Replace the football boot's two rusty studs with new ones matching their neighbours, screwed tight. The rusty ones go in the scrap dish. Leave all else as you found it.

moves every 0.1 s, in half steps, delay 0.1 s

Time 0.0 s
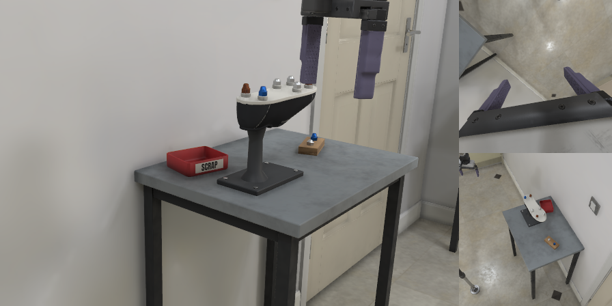C517 R534528410497600497537498407110e584485337

hold
B503498500
B512493500
B523487500
B534480500
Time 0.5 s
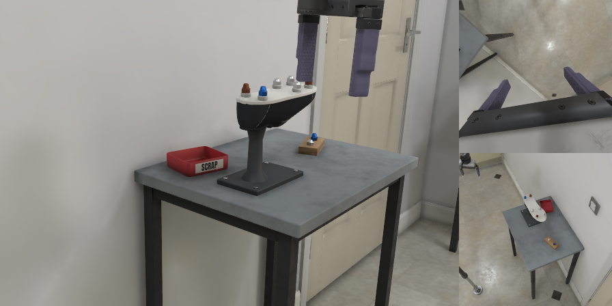C517 R532528412497600497537498407110e583485339

B543475500
B550471500
B553469500
B554469499
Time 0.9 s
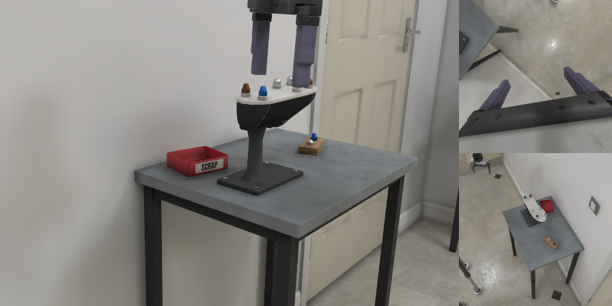C517 R517528429497600497537498407110e569485354

B553470499
B548472500
B541476500
B532481500
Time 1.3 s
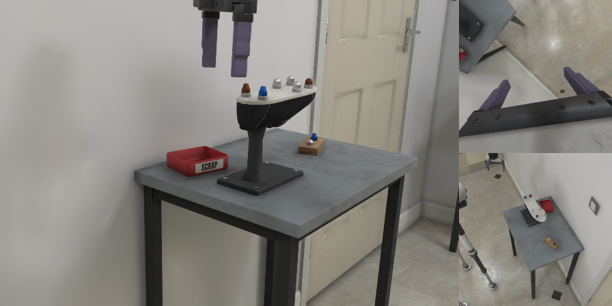C517 R499528448497600497537498407110e551485373

B522488500
B511494500
hold
hold
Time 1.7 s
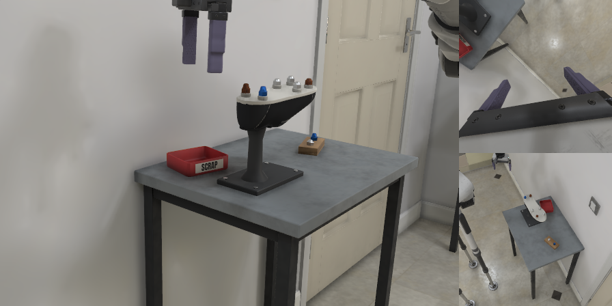C517 R492528455497600497537498407110e543484382

hold
hold
hold
hold
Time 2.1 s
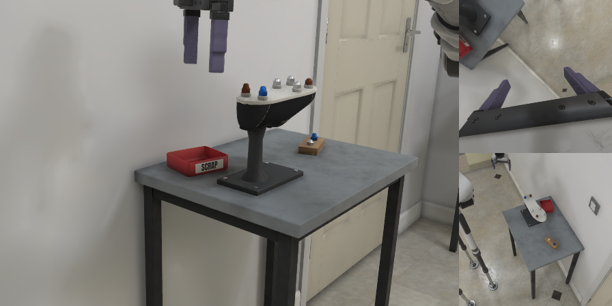C517 R493528455497600497537498407110e543485382

R504500514500506500460
R511504534500514500460
R518506560501524498460
R522506580501530498460
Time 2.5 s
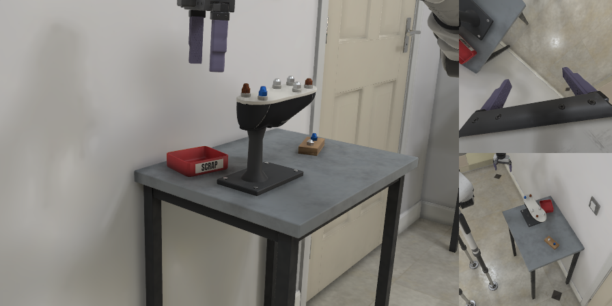C517 R494529460497600497530498405098e541484383

R525508591501534498460
R526508593501536498460
R527508592501538498460
R527508592501536498470
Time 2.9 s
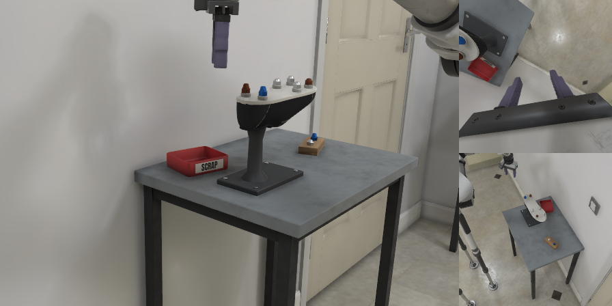C517 R500530479498600498505498400050e531484394

R526508593501536498500e452508571
R526510593501536498500
R527512592502536499500
R527510592502536499500
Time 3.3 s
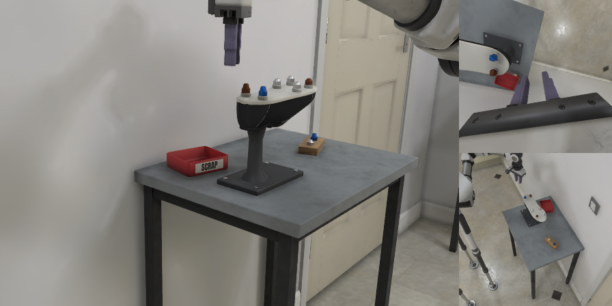C517 R505532500499600498477498403028e520485410

R525510591502536499500
R525512591502536499500
R522514580502532499500
R518514566500526500500
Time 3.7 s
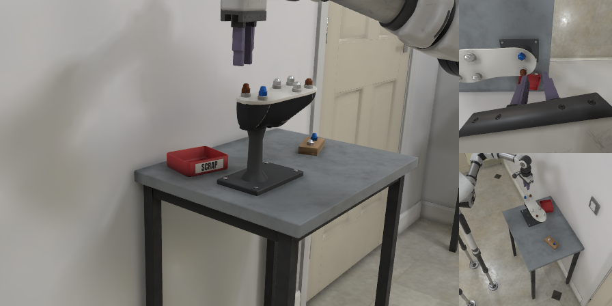C517 R511535520500600500452500412028e513486428

R512514543500518500500
R506514523502518501500
R500508506502548501500
R502502501500584500500
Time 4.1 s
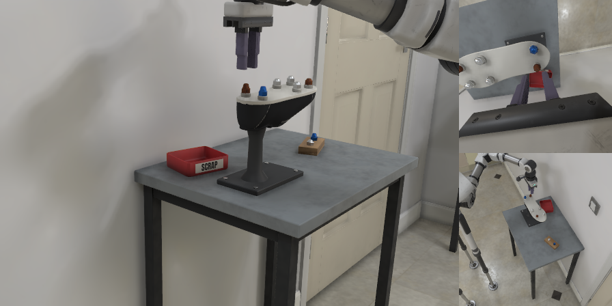C517 R513538528500600500437500423028e511488438

R500500500500602500500
R500500500500606500500
R500500500500608500500
R500500500499608502500e498504499
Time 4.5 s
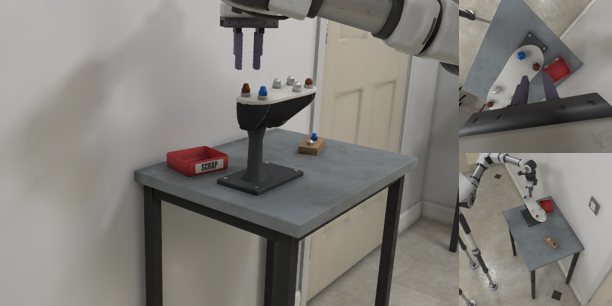C517 R513538528500600500401500487028e509493439

R500500500500606500500
R500500500500606500500e498508499
R500500500500608500500e503490497
R498500499499608502500
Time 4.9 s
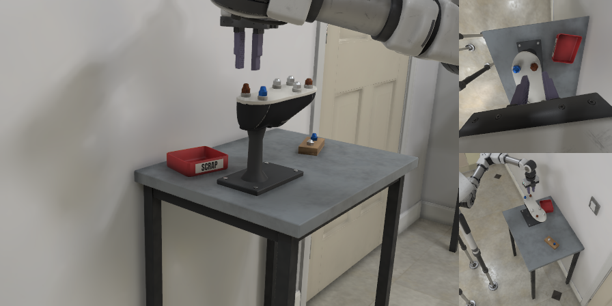C517 R513538528500600500422500563028e509496439

R500498500499606502500
R500500500500606500500e501500498
R500502500500608500500e504486495
R501500498500608500500
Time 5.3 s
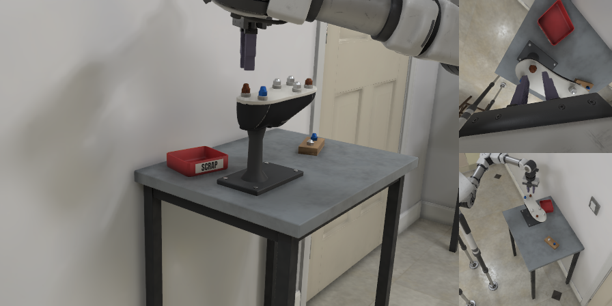C517 R513538528500600500491500600028e509495439

R500500500500608500500e497510503
R500500500499600502500e502490499
R500500500499562502500
R500500500500522500500
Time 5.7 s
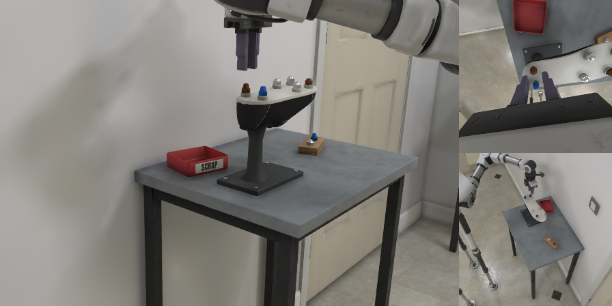C517 R513538528500600500561500579028e509494439

hold
R500500500
hold
hold
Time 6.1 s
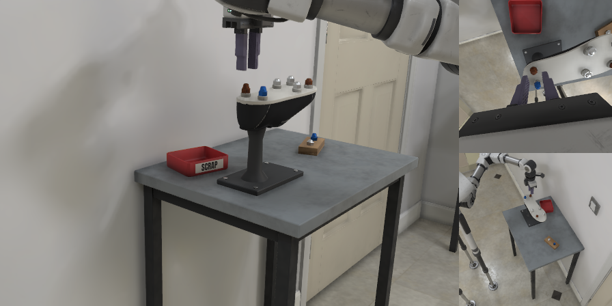C517 R513538528500600500564500577028e509494439

hold
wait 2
R499516496
R498532493
R498540493500502500500
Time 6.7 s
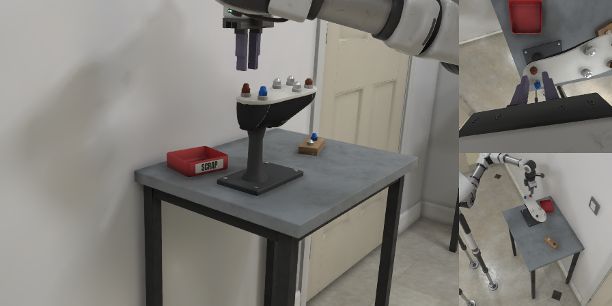C517 R513539527500600500564500577028e509495438

R497542495
R499538498
R500528500
R500514500
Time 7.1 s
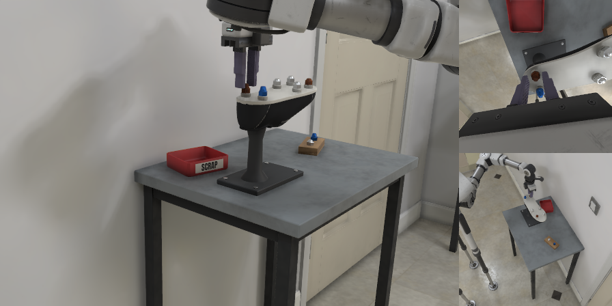C517 R512547526500600500565500576028e508499437

R500504500
hold
hold
R500500500500500500480
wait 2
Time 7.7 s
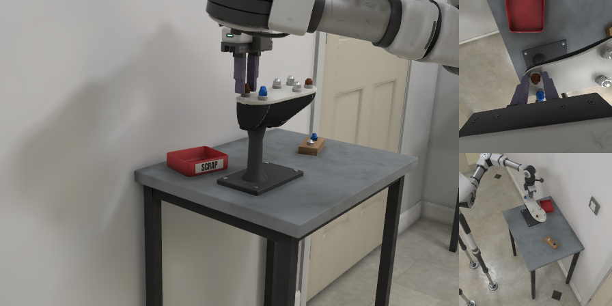C517 R512550526500600500565500576028e508500437

hold
hold
hold
R500500500500496500500
R500500500500490500500
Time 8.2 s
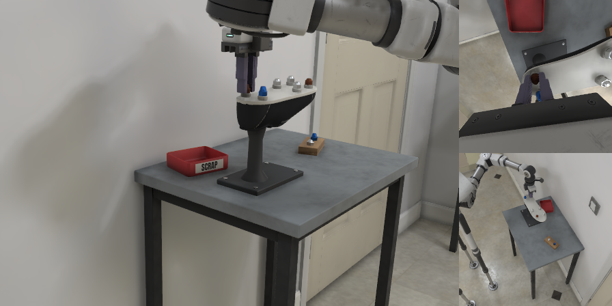C517 R513550526500600500565500576016e508500437

R500500500500474500500
R500500500500458500500
R500500500500436500500
R500500500501412498500
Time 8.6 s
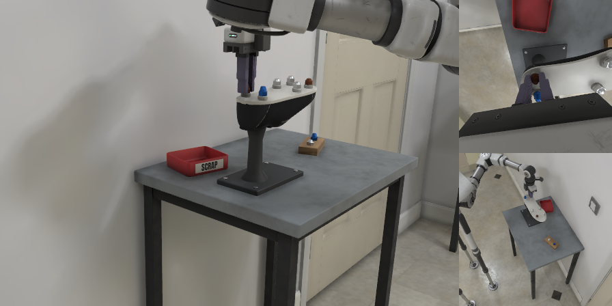C517 R513550526500600500550500586016e508499437

R500500500501398498500
R500500500500394500500
R500500500501394498500
R500500500501394498500
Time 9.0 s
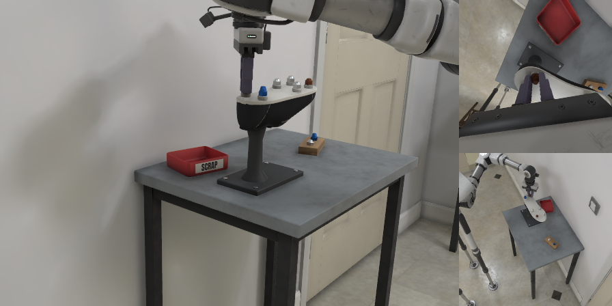C517 R512550526499600500481500598016e509494436

R500500500501394498500
R500502500500394500500
R500502500500394500500
R500502500501394498500
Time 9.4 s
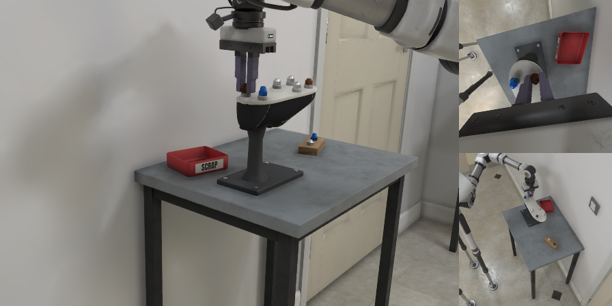C517 R512550526500600500417500555016e511489436

R500502500500394500500e501498498
R500502500500394500500
R500502500500394500500e501500498
R500502500500394500500e496512499
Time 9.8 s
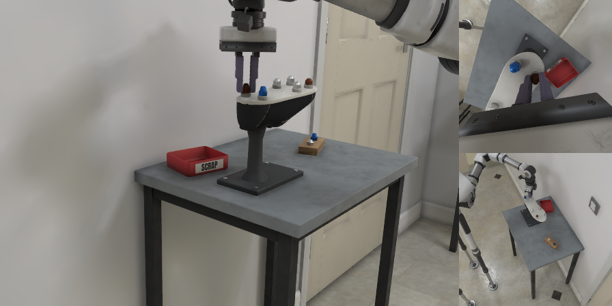C517 R512550526500600500402500479016e512486436

R500502500500394500500
R500502500500394500500e501496496
R500502500500394500500e498508499
R500502500500394500500
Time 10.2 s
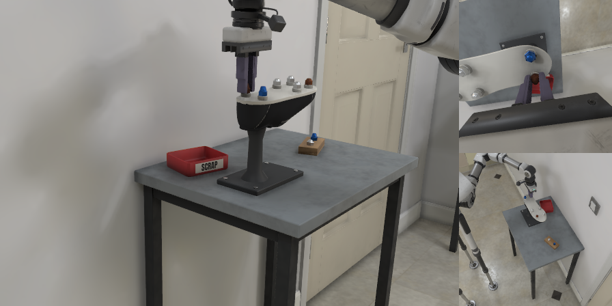C517 R512550526500600500447500415016e512486436

R500502500500394500500e502494501
R500502500500394500500e496508499
R500502500501394498500
R500502500501394498500e502496501
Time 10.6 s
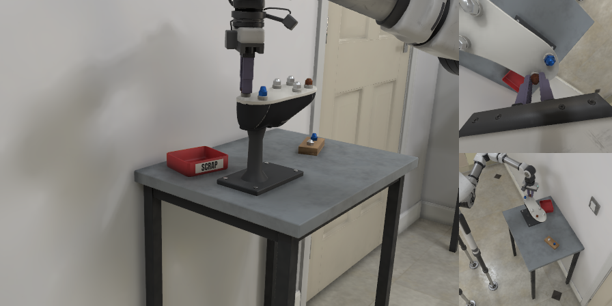C517 R512550527500600500523500403016e512486436

R500502500500394500500e498508499
R500502500500394500500
R500502500500418500500
R500502500500460500500e502496501
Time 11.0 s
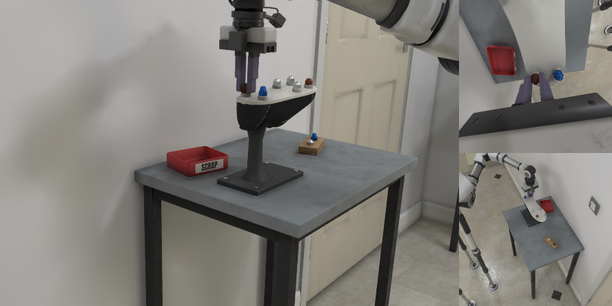C517 R512550527500600500580500440016e512485436

hold
hold
R500502500500500500500
hold
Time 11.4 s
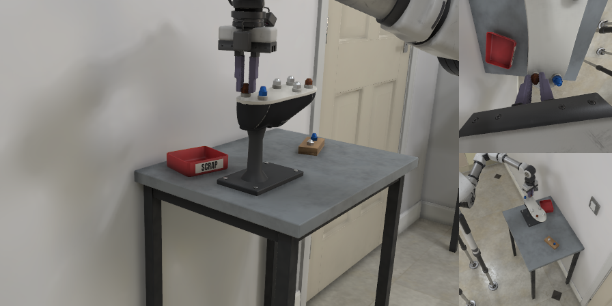C517 R512550527500600500594500465016e512484437

hold
R500502500500502500510
R500502500500502500509
R500502500500504500500
R500502500500510500500
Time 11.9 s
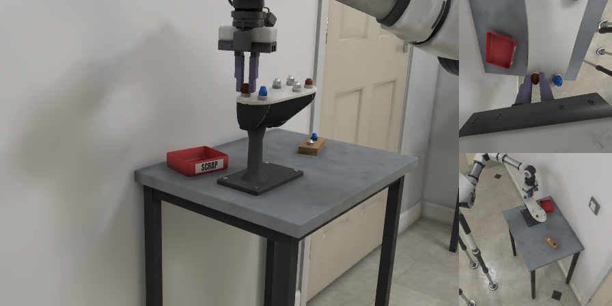C517 R512550527500600500594500465021e512484437

R500500500500528500500
R500500500500548500500
R500500500502576501500
R499500502502600501500
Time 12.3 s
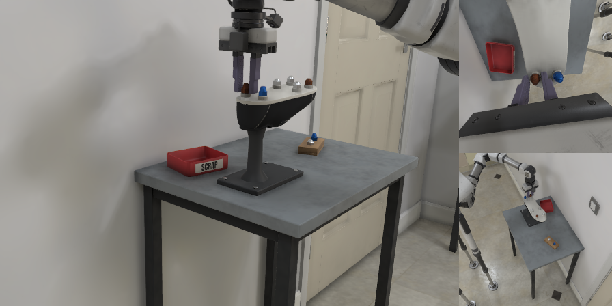C517 R512550526500600500581500441025e512486436

R500500500499608502500
R500500500499610502500
R500498500500612500500
R500500500500612500500
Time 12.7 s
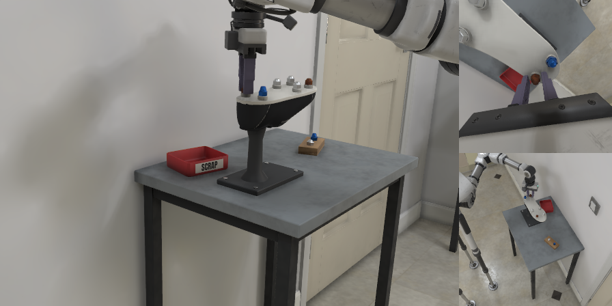C517 R512550527500600500513500401025e510491436

R500500500500610500500
R500500500499610502500
R500500500499612502500e493530502
R500500500500612500500
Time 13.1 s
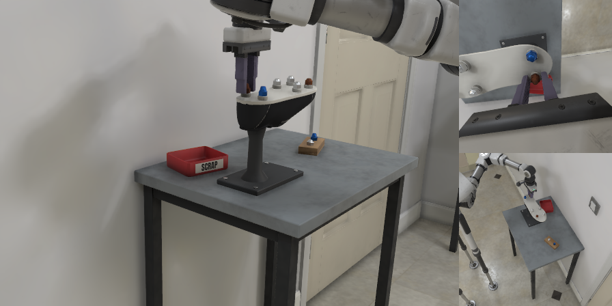C517 R513550526500600500435500424025e509496436

R500500500500610500500
R500500500500610500500
R500500500499612502500
R499500502499612502500
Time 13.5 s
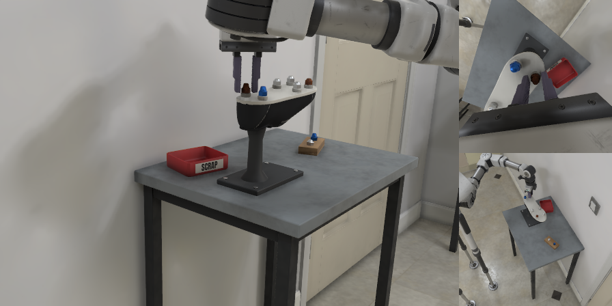C517 R512550526500600500400500497025e508502437

R500500500500612500500
R500500500500610500500
R500500500500610500500
R500500500500612500500e502486501
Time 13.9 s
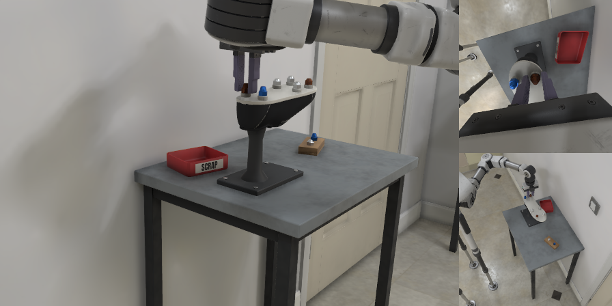C517 R513550527500600500431500572025e507505437

R500500500499612502500
R500500500499610502500
R500500500500610500500
R498500499500612500500
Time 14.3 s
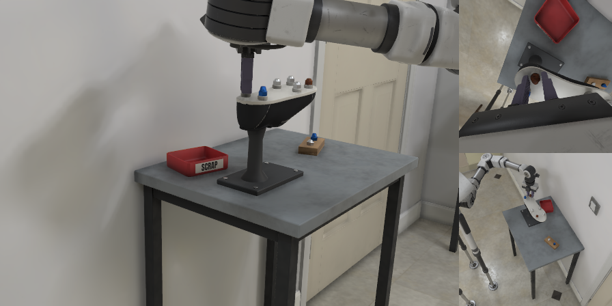C517 R513550527500600500507500600025e507505437

R500500500499612502500e502486501
R502500501499604502500e503476497
R500500500500564500500
R498500499500522500500
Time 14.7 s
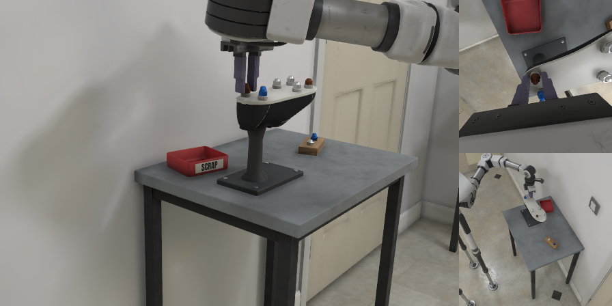C517 R513550527500600500575500567025e508504437

R500500500500504500500
hold
R500500500
R500500500500498500484
hold
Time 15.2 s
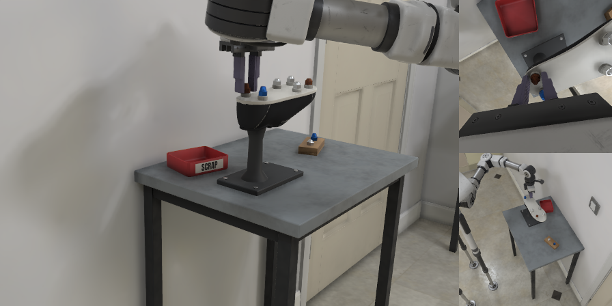C517 R513550527500600500578500563025e508504437

R500500500
R500500500500498500500
R500500500500492500500
R500500500500474500500
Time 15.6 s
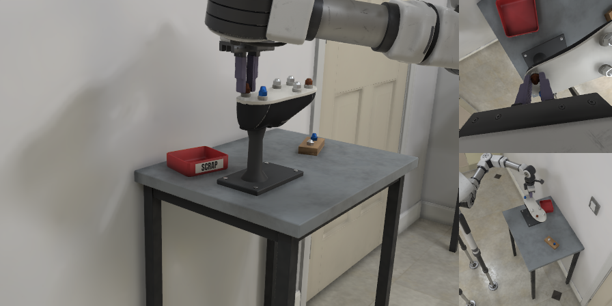C517 R512550527500600500577500564017e508504437

R500500500500452500500
R500500500500424500500
R500500500501400498500
R500500500501390498500
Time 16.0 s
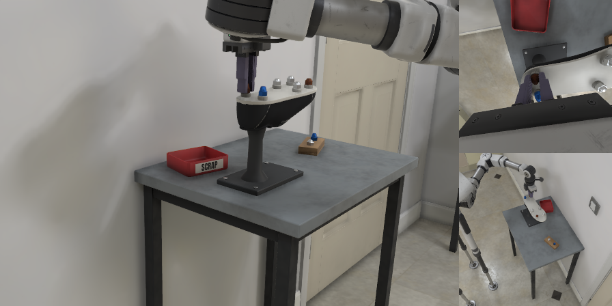C517 R512550527500600500550500587016e508502437

R500500500501390498500
R500500500501390498500
R500500500501388498500
R500500500501388498500
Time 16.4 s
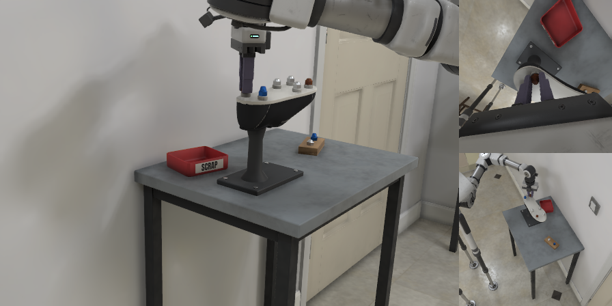C517 R512550526500600500470500595016e509497437

R500500500501390498500
R500500500500390500500
R500500500500388500500
R500500500500388500500e506478500
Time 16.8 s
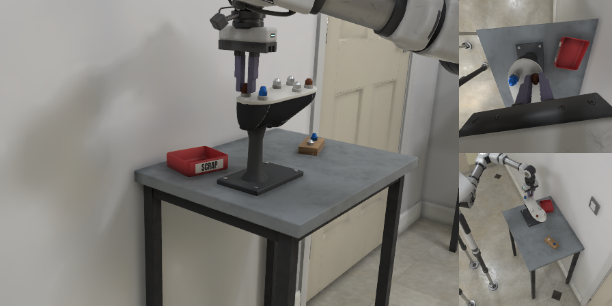C517 R512550526500600500409500542016e510491436

R500500500500388500500
R500500500502388501500
R500500500502390501500e501500498
R500500500501390498500
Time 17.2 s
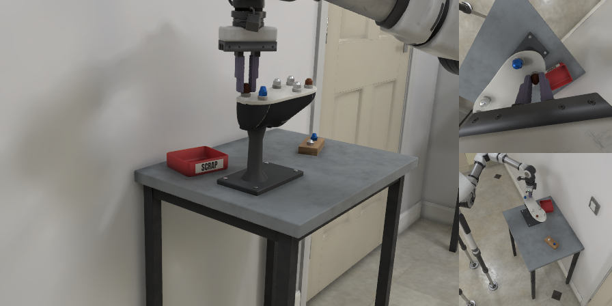C517 R512549526500600500408500460016e512485436

R500500500501388498500e502496501
R500500500500388500500e496510499
R500500500500390500500
R500500500500390500500e504488499
